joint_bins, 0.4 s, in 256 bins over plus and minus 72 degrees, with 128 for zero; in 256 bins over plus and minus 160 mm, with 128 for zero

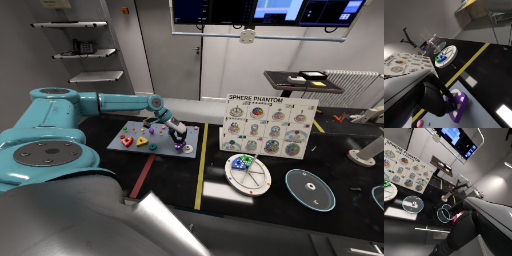R joints 25 116 11 123 110 -73 36, 341 -356 427, 0 0 -100, 100 0 0, 96, tips 15 -12 123, 21 106 124, 4 106 125. L joints 59 82 -76 100 115 -49 -60, 389 379 85, 0 1 -100, -46 89 1, 2, tips 15 -34 124, 16 -57 126, 7 -44 67. Torso joints 451. Base. Head 39 42. Camera 94 53 565, 58 47 -67, 63 -77 0

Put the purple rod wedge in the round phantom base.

128 128 128 128 128 128 128 255 128 128 128 128 128 128 128 128 128 139 126 114 157 56 145 236 1 128 127 128 128 129 128 128 128 126 128 128 128 128 128 128
